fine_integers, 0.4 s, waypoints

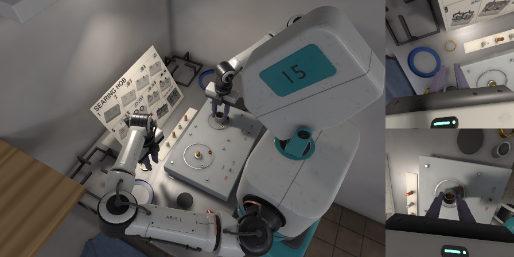R 406 -211 87, 0 1 -100, -99 -14 0, 39. L 480 151 109, 0 0 -100, 1 -100 0, 27. Base. Camera 53 452 1032, 35 -46 -81, -80 -60 -1
40573,-21057,8742,-23733,20531,82,3946,48016,15109,10866,-31415,-207,-46,2693,0,0,0

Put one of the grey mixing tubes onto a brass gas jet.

40549,-21048,7769,-23738,20514,58,10,48021,15113,10882,-31459,-261,31,2693,-16,1,0
